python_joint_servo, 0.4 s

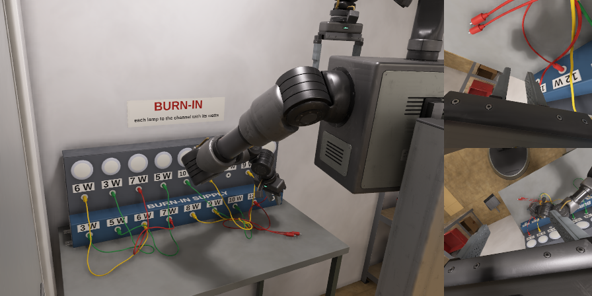R joints 153 -2 -98 103 -56 58 -150, 312 49 634, 0 0 -100, 0 100 0, 110. L joints 42 30 -63 97 -56 -35 69, 511 102 110, 28 -41 -87, 83 56 1, 28. Torso joints 925. Base. Camera -603 600 712, 92 -23 -32, -23 -97 5
right.servo_j([2.678, -0.038, -1.703, 1.801, -0.979, 1.013, -2.620])
right.gripper.move(0.110)
left.servo_j([0.736, 0.525, -1.101, 1.689, -0.982, -0.612, 1.197])
left.gripper.move(0.028)
torso.move(0.925)
base.move(0.000, 0.000, 0.000)

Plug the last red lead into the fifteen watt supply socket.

left.servo_j([0.805, 0.488, -1.214, 1.566, -1.086, -0.285, 0.689])
